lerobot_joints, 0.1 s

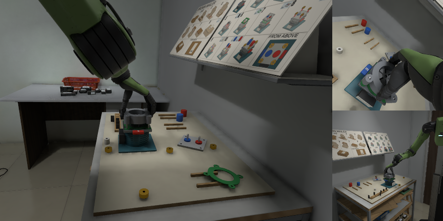R joints -18 39 110 -87 88, 338 -439 954, -2 0 -100, 26 -97 -1, 88, tips 15 -5 125, 21 98 125, 4 98 125, -13 92 122. Torso joints 902. Base. Camera -377 -450 1193, 95 -13 -30, -11 -99 7
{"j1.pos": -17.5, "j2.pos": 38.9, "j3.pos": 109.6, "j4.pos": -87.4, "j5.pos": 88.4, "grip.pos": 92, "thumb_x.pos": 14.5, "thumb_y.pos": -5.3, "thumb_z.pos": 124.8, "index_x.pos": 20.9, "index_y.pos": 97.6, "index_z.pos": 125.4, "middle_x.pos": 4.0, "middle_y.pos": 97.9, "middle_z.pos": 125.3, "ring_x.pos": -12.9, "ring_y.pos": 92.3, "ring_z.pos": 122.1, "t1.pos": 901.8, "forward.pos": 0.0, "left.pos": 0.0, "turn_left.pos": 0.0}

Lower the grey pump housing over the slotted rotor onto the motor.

{"j1.pos": -17.6, "j2.pos": 39.1, "j3.pos": 110.4, "j4.pos": -88.1, "j5.pos": 88.5, "grip.pos": 76, "thumb_x.pos": 14.7, "thumb_y.pos": 33.3, "thumb_z.pos": 125.9, "index_x.pos": 20.1, "index_y.pos": 70.7, "index_z.pos": 126.2, "middle_x.pos": 4.7, "middle_y.pos": 84.3, "middle_z.pos": 125.0, "ring_x.pos": -12.6, "ring_y.pos": 87.1, "ring_z.pos": 122.5, "t1.pos": 895.8, "forward.pos": 0.0, "left.pos": 0.0, "turn_left.pos": 0.0}
